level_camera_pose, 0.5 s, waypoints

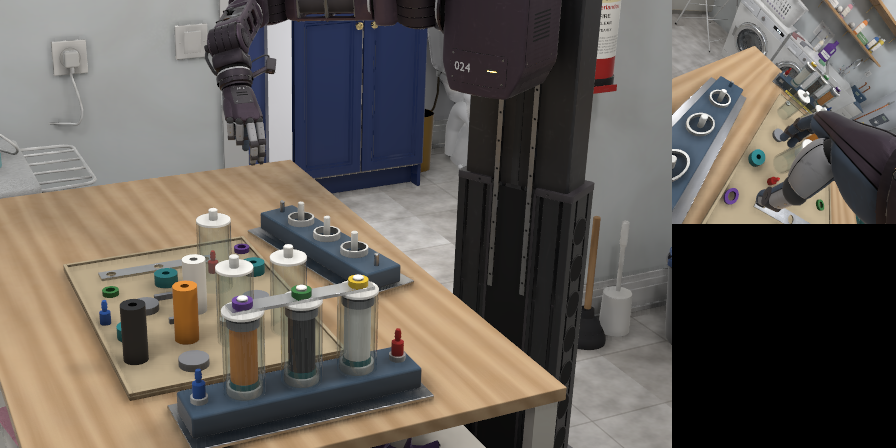R -146 644 1891, 0 100 0, 32 0 -95, 63, tips 13 2 104, 20 77 105, 5 77 105, -8 34 56, -18 33 50. Base. Camera 847, 0 38 92, 100 -1 0
R464661723500600500532500405063t500500500i500500500m500500500r500500500l500500500 B500500500

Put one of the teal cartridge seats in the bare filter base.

R463693723500600500532500405063i500501500r500500501l500500499
